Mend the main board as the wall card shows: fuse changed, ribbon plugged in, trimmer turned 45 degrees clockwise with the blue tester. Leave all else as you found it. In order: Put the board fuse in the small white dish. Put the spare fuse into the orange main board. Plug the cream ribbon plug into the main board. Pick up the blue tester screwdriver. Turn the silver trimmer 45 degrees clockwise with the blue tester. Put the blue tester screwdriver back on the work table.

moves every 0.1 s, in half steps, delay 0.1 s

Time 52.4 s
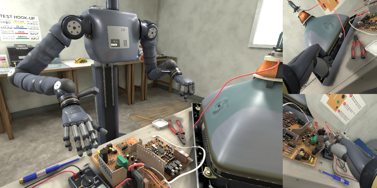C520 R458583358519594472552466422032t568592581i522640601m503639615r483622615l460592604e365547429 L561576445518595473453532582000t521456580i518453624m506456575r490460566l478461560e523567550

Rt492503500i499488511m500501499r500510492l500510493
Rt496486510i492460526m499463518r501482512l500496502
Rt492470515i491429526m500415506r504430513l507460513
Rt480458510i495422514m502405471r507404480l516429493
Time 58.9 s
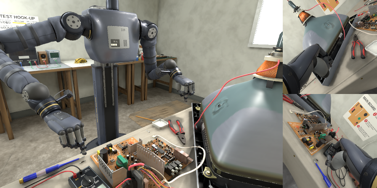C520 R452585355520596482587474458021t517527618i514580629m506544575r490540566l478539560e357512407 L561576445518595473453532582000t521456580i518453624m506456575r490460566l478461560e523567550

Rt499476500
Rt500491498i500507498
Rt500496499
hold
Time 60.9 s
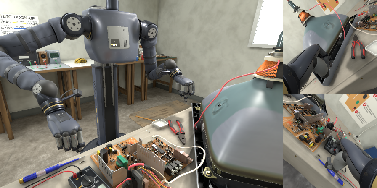C520 R448588356508599486576485437010t517528606i518563607m506544575r490540566l479539560e357518410 L561576445518595473453532582000t521456580i518453624m506456575r490460566l478461560e523567550

R496504501504510505500m500499500r500500501
R497504500503510503500t500504500m500500501r500500501
R497504503503510503500t500501499i500498499r500500499
R494504502503510503500t500501500i500499500r500500499
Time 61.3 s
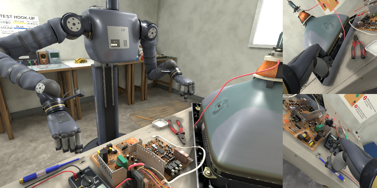C520 R447589356504599488571488431006t517531606i518562608m506543574r490540566l478540559e357519410 L561576445518595473453532582000t521456580i518453624m506456575r490460566l478461560e523567550

R494504502503510503500t500501499i500498499
R494504502503510503500t500501501i500501501
R496504501504510505500
R496504501504510505500
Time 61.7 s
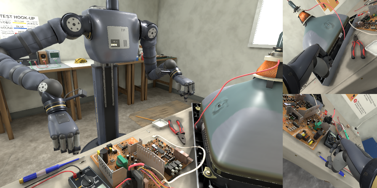C520 R446590357501599489566491425005t517532606i518561608m506543574r490540566l478540559e358521411 L561576445518595473453532582000t521456580i518453624m506456575r490460566l478461560e523567550

R497504503503510503500
R496504501503510503500
R496506501503510503500
R497506500
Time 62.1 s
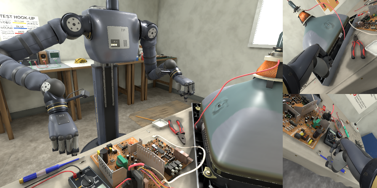C520 R444591357498600492560495420005t517532607i518562608m506544574r490540566l478540559e359523411 L561576445518595473453532582000t521456580i518453624m506456575r490460566l478461560e523567550

R498508501501504502500
R498514501501504502500
R498518501501504502500
R498522501
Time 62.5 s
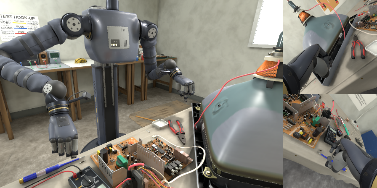C520 R444594357497600493557496418005t517532607i518562608m506544574r490540566l478540559e360525411 L561576445518595473453532582000t521456580i518453624m506456575r490460566l478461560e523567550

R500522500
R500522500
R500520500
R501512502
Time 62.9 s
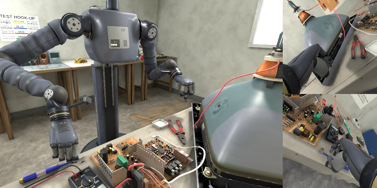C520 R444598357496600493557497418005t517532607i518562608m506544574r490540566l478540559e361528412 L561576445518595473453532582000t521456580i518453624m506456575r490460566l478461560e523567550

hold
R500500500
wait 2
R500506500
R500512500
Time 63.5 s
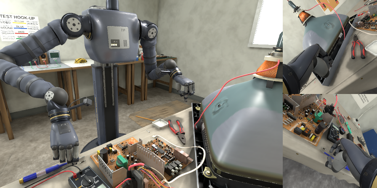C520 R444599357496600493557496418005t517532607i518562608m506544574r490540566l478540559e361529412 L561576445518595473453532582000t521456580i518453624m506456575r490460566l478461560e523567550

R500516500
R498516501
R498510501
hold
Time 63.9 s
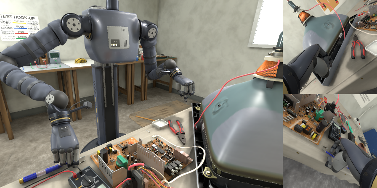C520 R444603358496600493557497418005t517532607i518562608m506544574r490540566l478540559e362530413 L561576445518595473453532582000t521456580i518453624m506456575r490460566l478461560e523567550

hold
Rt500505500i500495500
hold
Ri500495500
Ri501495500
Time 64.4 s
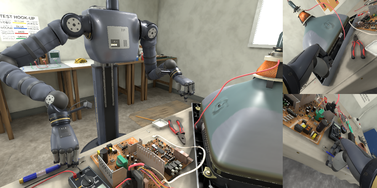C520 R444603357496600493557496418000t517536607i518558608m506544574r490540566l478540559e362530413 L561576445518595473453532582000t521456580i518453624m506456575r490460566l478461560e523567550

Ri501495500
Rt500497500i500497500
Rt500500498i500497498m500500499l501500499
Rt501503498i501496498m500500497r500500497l501500498
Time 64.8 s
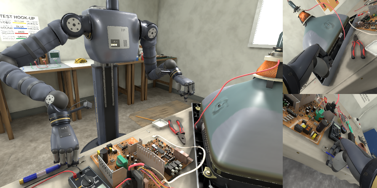C520 R444603358496600493557496418000t517535607i519555609m506544574r490540566l478540559e362530413 L561576445518595473453532582000t521456580i518453624m506456575r490460566l478461560e523567550

Ri501496498l501500497
Rm500500497r500500497
Rt500503499m500500497r500500497l500500498
Rm500500497l500500498
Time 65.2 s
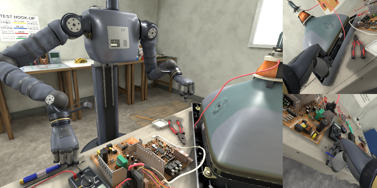C520 R444603358496600493557497418000t518536606i519553608m506544571r490540563l479540557e362530413 L561576445518595473453532582000t521456580i518453624m506456575r490460566l478461560e523567550

Rm500500497r500501498l500500498
R499500498
R492500494m500500498r500501499l500501498
R487500490
R485500489
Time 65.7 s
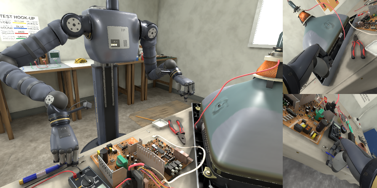C520 R443603357496600493557496418000t517536606i519553608m506544567r490541560l479540554e362530413 L561576445518595473453532582000t521456580i518453624m506456575r490460566l478461560e523567550

R484500490r500501499
R484500490
R487500490
R492500494
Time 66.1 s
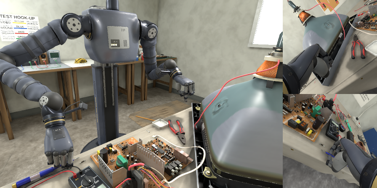C520 R440603355496600493557496418000t517536606i519553608m506544566r490542559l478541553e360528413 L561576445518595473453532582000t521456580i518453624m506456575r490460566l478461560e523567550

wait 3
Rt500502499i500498499m500500501r500500501l500500501
Rt500499500i499503500m500499503r500500502l500500503
Rt500497500i499507500m500498505r499500504l500499504
Rt500496500i499508500m500500507
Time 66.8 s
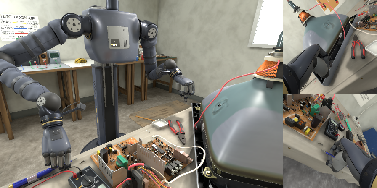C520 R439603354496600493557496418000t517536606i519554608m506543567r490542560l478541554e360527413 L561576445518595473453532582000t521456580i518453624m506456575r490460566l478461560e523567550

Rm500501505r500500502
Rr500500502l500500502
hold
Ri500501500
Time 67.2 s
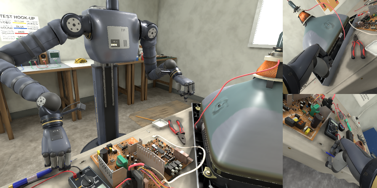C520 R439603354496600493557496418005t517532606i518562608m506543574r490542564l478540558e360527413 L561576445518595473453532582000t521456580i518453624m506456575r490460566l478461560e523567550

Rr500499501l501500501
hold
R500492500r500499501l501499501
R500480500r500499501
R503474500i499499500
R507474502498498501500i500499500
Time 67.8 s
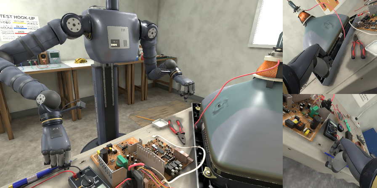C520 R439600354496600493557496418006t517532606i518562608m506544574r490540566l479539560e359526412 L561576445518595473453532582000t521456580i518453624m506456575r490460566l478461560e523567550

R519480507498494501500
R533488512496492501500
R543494514494490502500
R544494513494490502500
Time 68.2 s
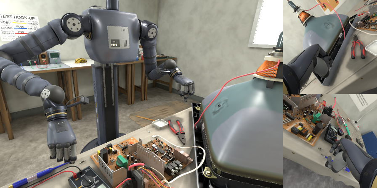C520 R444597356496599491561495421006t517532606i518562608m506544574r490540566l479539560e360526412 L561576445518595473453532582000t521456580i518453624m506456575r490460566l478461560e523567550

R540494511496490501500
R533496512496492501500
R520498509
hold
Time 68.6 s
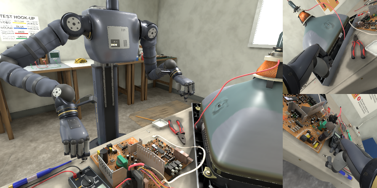C520 R452596358495599487566493425006t517532606i518562608m506544574r490540566l479539560e364531411 L561576445518595473453532582000t521456580i518453624m506456575r490460566l478461560e523567550

R503500500
hold
hold
R499504498
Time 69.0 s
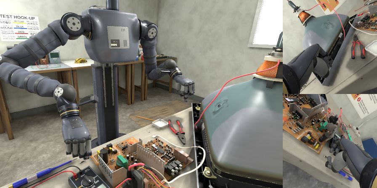C520 R453596358495599487566493425006t517532606i518562608m506544574r490540566l479539560e365532411 L561576445518595473453532582000t521456580i518453624m506456575r490460566l478461560e523567550

R500512500
R498518501500498500500
R500518500
R500518500
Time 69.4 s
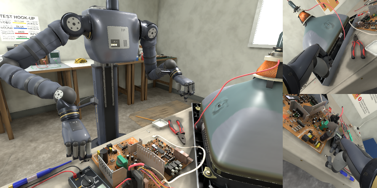C520 R452598358495599487566493425006t517532606i518562608m506544574r490540566l479539560e365533411 L561576445518595473453532582000t521456580i518453624m506456575r490460566l478461560e523567550

R500518500
R500512500
hold
hold
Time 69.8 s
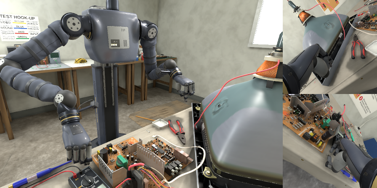C520 R453601358496599487566493425006t517532606i518562608m506544574r490540566l479539560e366535412 L561576445518595473453532582000t521456580i518453624m506456575r490460566l478461560e523567550

R500508503
R500512503
R500510503
hold
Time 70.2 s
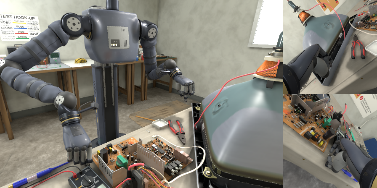C520 R453603358496599487566493425006t517532606i518562608m506544574r490540566l479539560e366535412 L561576445518595473453532582000t521456580i518453624m506456575r490460566l478461560e523567550

hold
Rt500504501i500496500
Ri500495500
hold
Rt501502500i501495500
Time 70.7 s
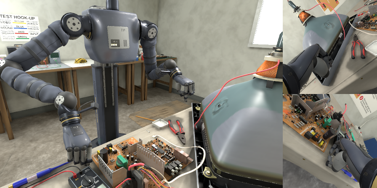C520 R453603359496599487566493425000t517536606i518558608m506544574r490540566l479539560e366535412 L561576445518595473453532582000t521456580i518453624m506456575r490460566l478461560e523567550

Ri501495500
Rt501501500i501495500
Rt500502500i500496500
Rt500499500i499500500
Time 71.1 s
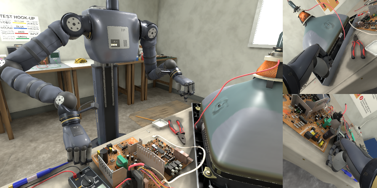C520 R453603358496599487566493425000t518537606i519553608m506544574r490540566l479539560e366535412 L561576445518595473453532582000t521456580i518453624m506456575r490460566l478461560e523567550

Rt500501499i500498499m500500499r500500499l500500499
Rt501503498i501497498m500500497r500500497l501500497
hold
Ri500496498m500500497r500500497
